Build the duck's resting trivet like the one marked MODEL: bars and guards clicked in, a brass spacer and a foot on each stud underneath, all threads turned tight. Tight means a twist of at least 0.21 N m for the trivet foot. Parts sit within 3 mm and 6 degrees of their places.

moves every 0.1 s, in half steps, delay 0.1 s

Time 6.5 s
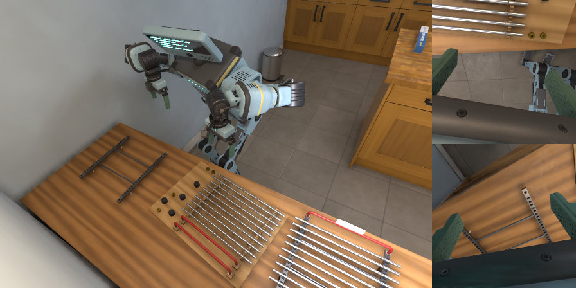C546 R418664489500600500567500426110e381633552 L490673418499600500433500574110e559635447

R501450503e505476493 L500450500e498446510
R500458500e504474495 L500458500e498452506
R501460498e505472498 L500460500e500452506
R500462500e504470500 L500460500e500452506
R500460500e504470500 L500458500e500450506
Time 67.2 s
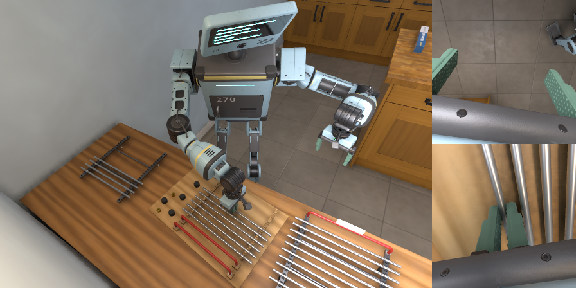C546 R497730382499600500436499423009e446661437 L601696419500600500430500572110e647666476

R497396503
R477390510
R452402524
R421434538501498498500e401460513
R400468549
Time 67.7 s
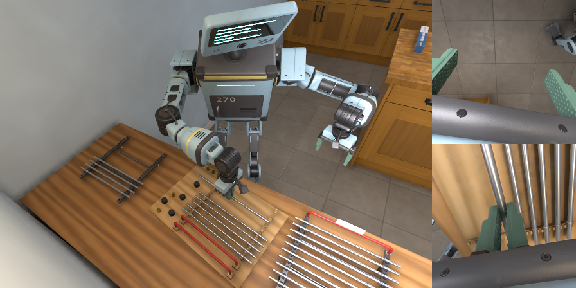C546 R490704385499600499436499423009e430647437 L601696419500600500430500572110e647665476

R389490554502496501500
R389498556502496501500
R388500558502496501500
R388500558
R388500558502496501500
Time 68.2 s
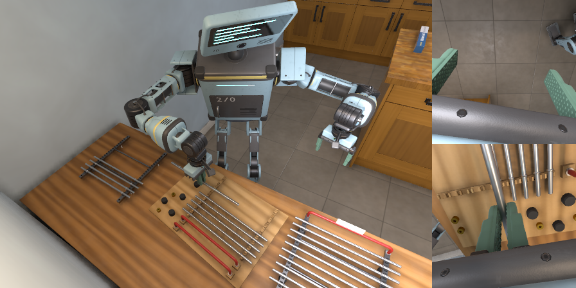C546 R460701400499600499439499421009e399646451 L601696419500600500430500572110e647665476

R388502558
R389502556502496501500e417496582
R389500556e422494590
R389498556502496501500e432498594
R389498554500496500500
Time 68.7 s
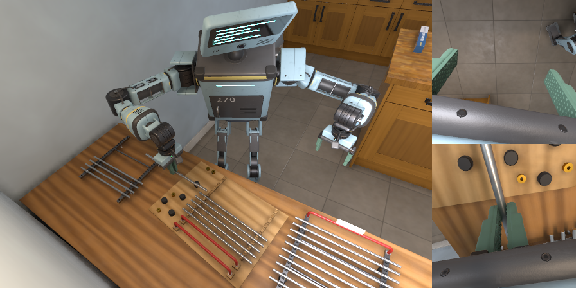C546 R430701416499600500441499419009e376646474 L601696419500600500430500572110e647665476

R391502555
R390502556502498501500
R389500556502496501500
R389500556
R390500556500498500500
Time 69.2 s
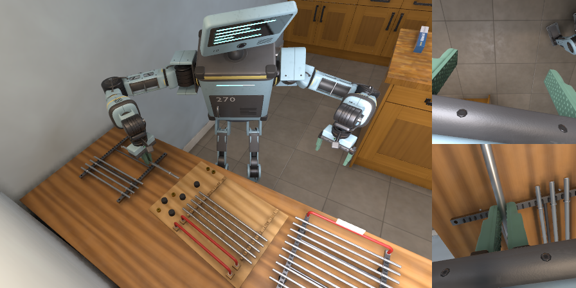C546 R400701431500600500444500417009e365647502 L601696419500600500430500572110e647665476

R391500555
R391500555500498500500
R391500555499496502500
R391500555
R399502551502498501500
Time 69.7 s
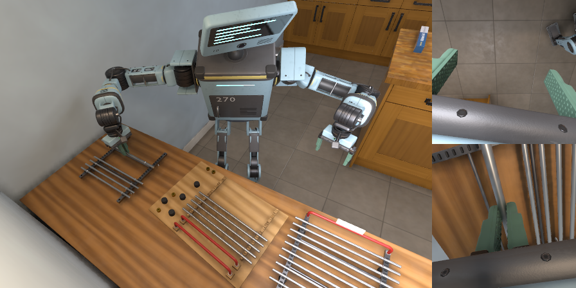C546 R373701445500600500446500416009e363647521 L601696419500600500430500572110e647665476

R423500539e502504533
R449500526e501506520
R476500512e499504508
Re499500502
hold
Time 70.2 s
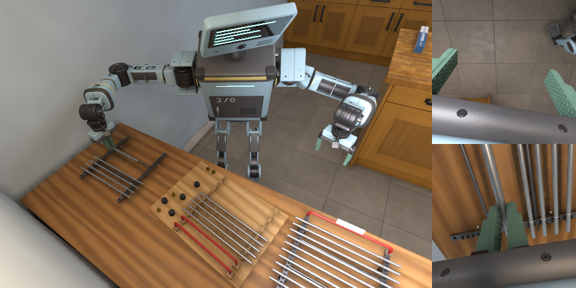C546 R354701454500600501447500415009e364647530 L601695419500600500430500572110e647666476

hold
hold
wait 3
R501500498
hold
hold
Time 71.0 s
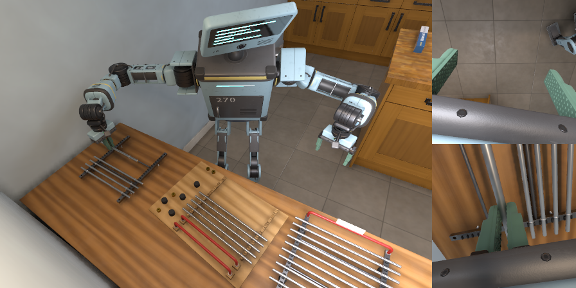C546 R354702454500600501447500415009e364647529 L601696419500600500430500572110e647666476

hold
R505522493
R510548485
R516576476
R520594471
R514590480
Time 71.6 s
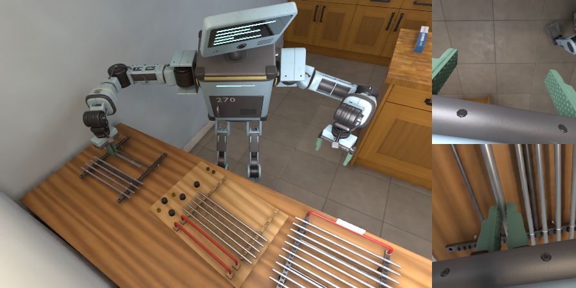C546 R357711451500600501447501415009e364648526 L601696419500600500430500572110e647666476

R506570490
R503548497
R500534500
R500518500
hold
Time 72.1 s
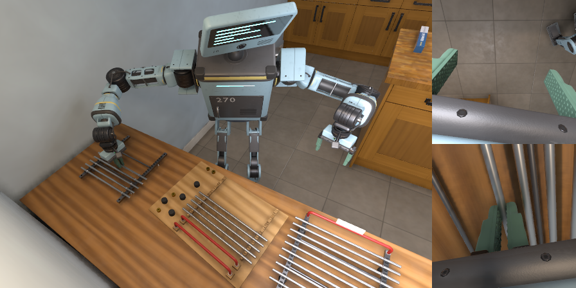C546 R359729448500600501447500415009e363650520 L601696419500600500430500572110e647666476

hold
hold
R498500499
hold
hold
hold
R500500500
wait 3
R500500500500500500510
R500500500500500500509
hold
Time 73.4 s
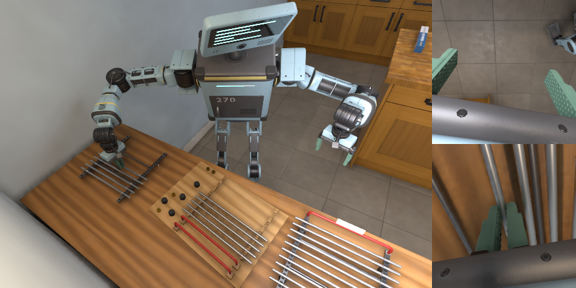C546 R359729448500600501447500415019e363650520 L601696419500600500430500572110e647666476

hold
hold
R500486500
R500464500
R514440491
R536420478502502501500
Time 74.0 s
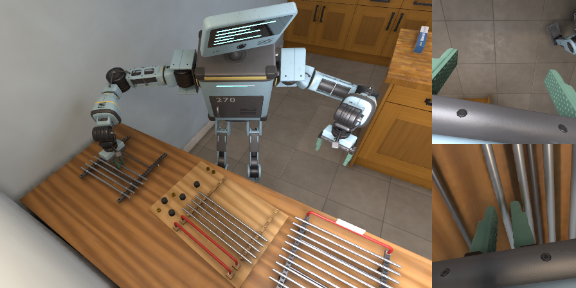C546 R359726448500600501447500415018e363650521 L601696419500600500430500572110e647666476

R565428459501506503500
R591454443503508503500
R605472433503508503500
R608476432503510503500
R607478434503510503500e519498400
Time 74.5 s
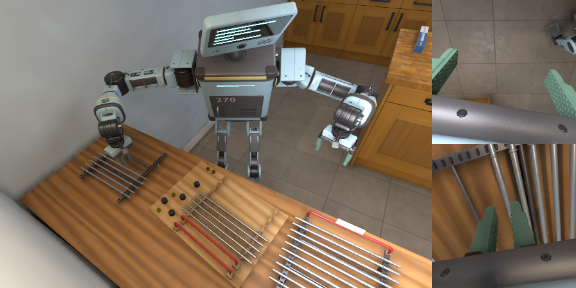C546 R378710436497600502443500418018e364650509 L601696419500600500430500572110e647666476

R607482434503510503500
R608484432503510503500
R607488434503510503500
R607492434503510503500
R608494432501508503500
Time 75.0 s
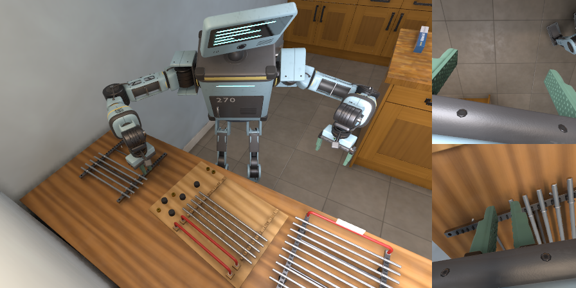C546 R410705415494600506434500425018e376650475 L601696419500600500430500572110e647666476

R609498433501508503500
R609500433501508503500
R607500434501508503500e591496413
R607502434501508503500e599494420
R607504434502506501500e607498428
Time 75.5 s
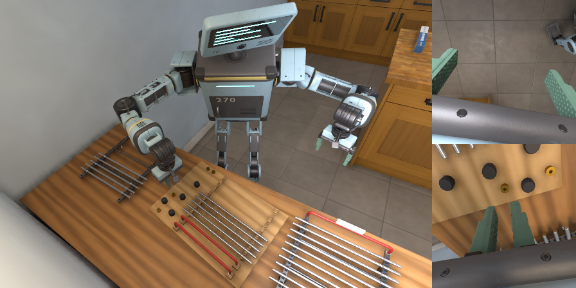C546 R440705397491599508429500430018e400650450 L601695419500600500430500572110e647666476

R604504435502506501500
R587502446501506503500
R562504462499504502500
R534502479
R512500492
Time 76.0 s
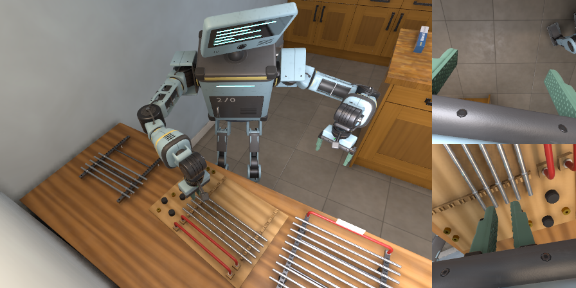C546 R463706383490599511425500434018e424650439 L601696419500600500430500572110e647666476

R501500498500500500500
hold
hold
B500500506
B501498521
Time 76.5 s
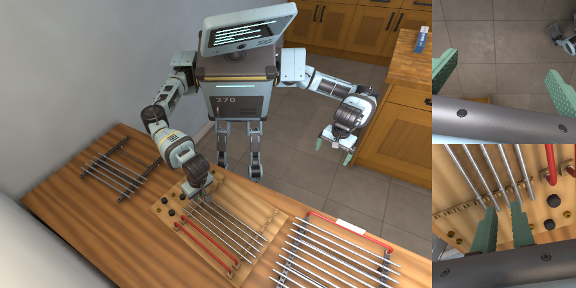C546 R463706382490599511425500434018e425650438 L601696419500600500430500571110e648666477

B502497538
B502496547
B502496544
B502498530
hold
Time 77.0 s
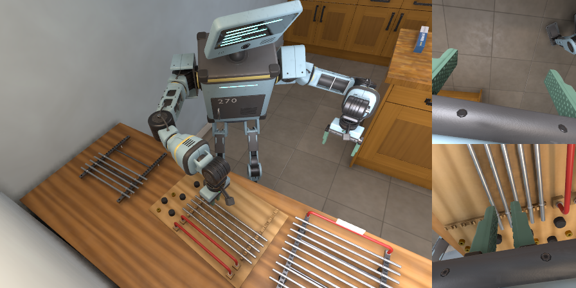C546 R481706377489599509434500425018e435650427 L613696431500600500421500562110e651666493

hold
hold
hold
hold
hold
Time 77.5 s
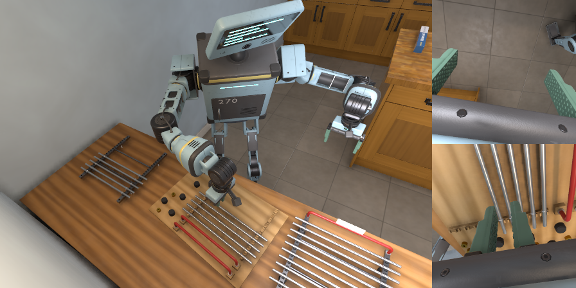C546 R484706376488599509436499423018e437650426 L615696433500600500420500560110e652666496

R508518501497500497500
R520538503494500493500
R533562504491500490500
R542580503490500488500
R535590505492500488500
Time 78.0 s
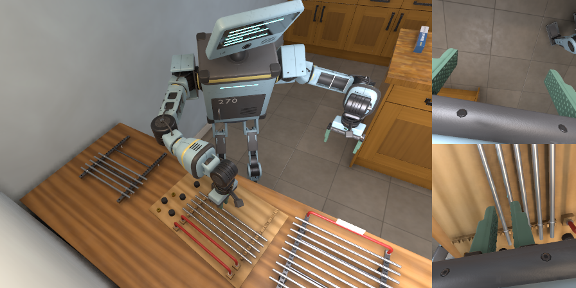C546 R488713376493600505436499423018e436655426 L615696433500600500420500560110e652666496

R524584505493500491500
R510564502
R504542500
R500520500
hold
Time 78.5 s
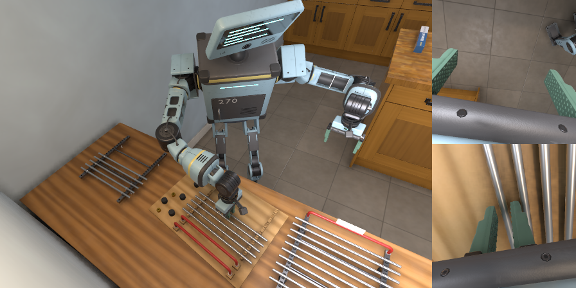C546 R494733377499600500436500423018e438666428 L615696433500600500420500560110e652666496

hold
hold
hold
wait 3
R498498499500500500482
hold
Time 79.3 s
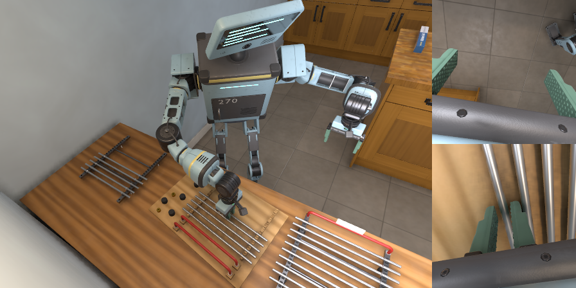C546 R493733377499600500436500423018e438666428 L615696433500600500420500560110e652666496

R499500497
hold
R500486500
R498462499
R499430497
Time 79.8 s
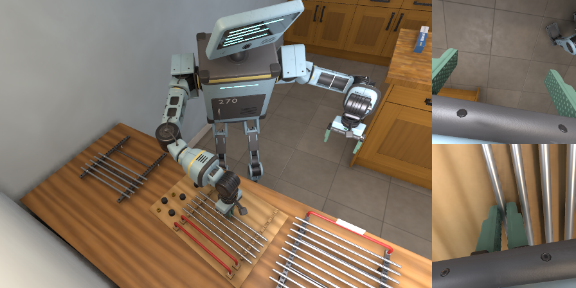C546 R493731377499600500436500423009e437665427 L615696432500600500420500560110e652666496

R498398499
R483384511
R455392528500498500500
R425424544
R402462559502498501500
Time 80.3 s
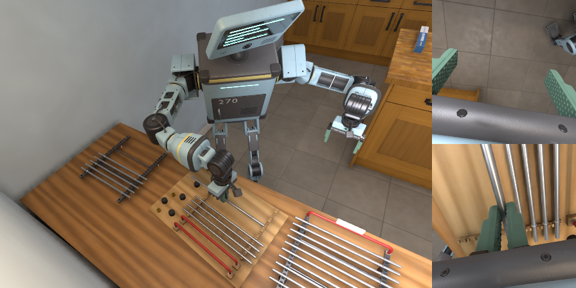C546 R484703382500600499436499423009e423651429 L615696433500600500420500560110e652666496

R391488567502496501500
R387496570502496501500
R385500570502496501500
R385500570502496501500e394494579
R387500570502496501500e402492589
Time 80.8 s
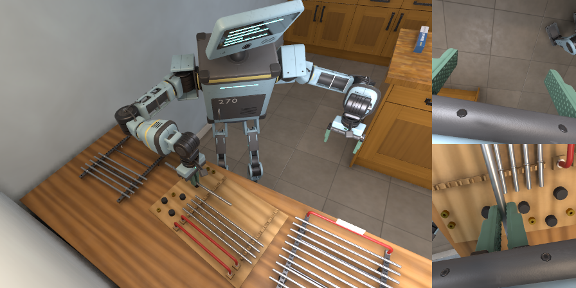C546 R457701399499600499439499421009e398651441 L615696433500600500420500560110e652666496

R387500570502496501500e409496598
R385502570502496501500e419496604
R385502570502496501500
R387500570502496501500
R387500570
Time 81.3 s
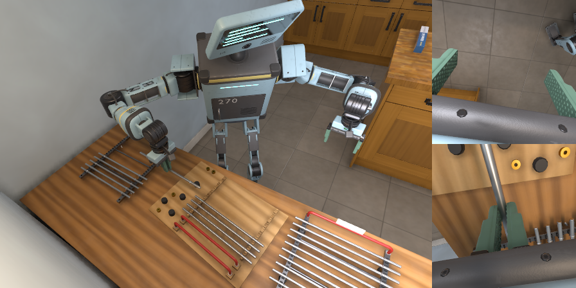C546 R426701418499600500442499419009e374649468 L615696432500600500420500560110e652666496

R388500568500498500500
R388500568500496500500
R388500568
R388500568502498501500
R388500568502496501500e502494612
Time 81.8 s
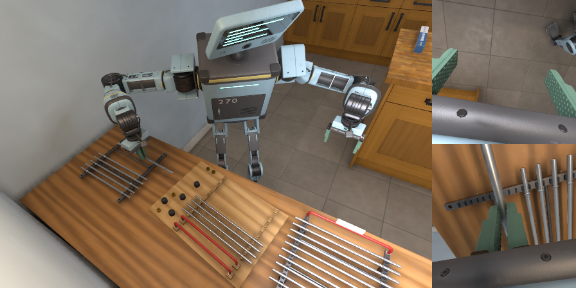C546 R395701437500600500444500417009e364647503 L615696433500600500420500560110e652666496

R388500568e509498604
R390502569500498500500e515496589
R391502567e517496579
R406502556501498503500e515498557
R433500541501496503500e510498534
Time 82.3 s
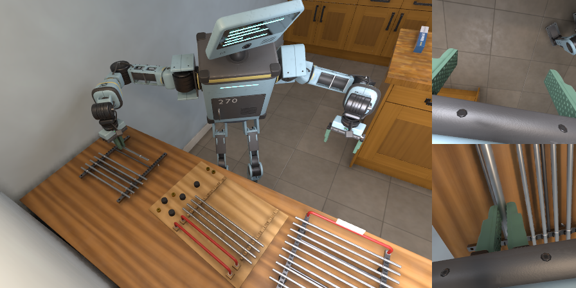C546 R365701455500600500446500416009e366645530 L615695433500600500420500560110e652666496

R461500524
R484498509500500500500
hold
hold
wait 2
R507518494
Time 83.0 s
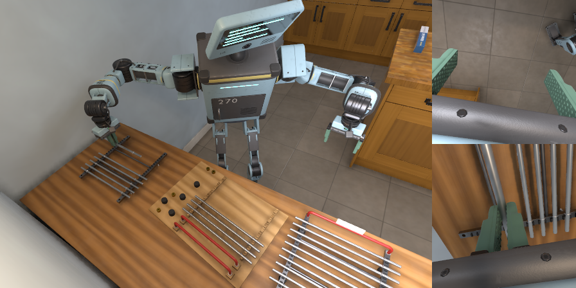C546 R358701460500600501447500415009e368645535 L615696433500600500420500560110e652666496

R511540487
R518568477
R520586471e490510466
R517586479e491512467
R509576486e493504474
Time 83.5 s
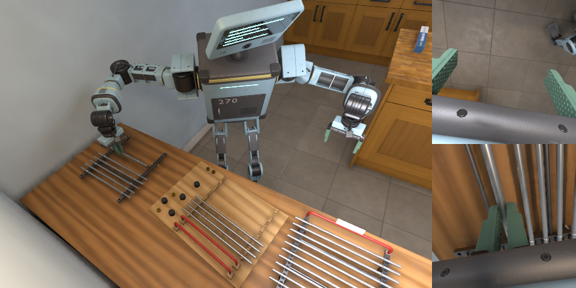C546 R362717454500600501447501415009e366646528 L615696432500600500420500560110e652666496

R504556495e496504483
R501536498
R501530503
R500524500
R500512500
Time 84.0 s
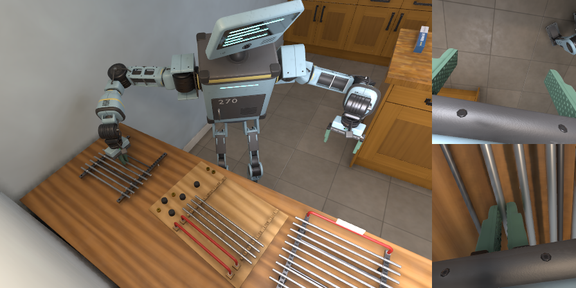C546 R363729454500600500447500415009e365647524 L615696433500600500420500560110e652666496

R500504500
hold
hold
hold
hold
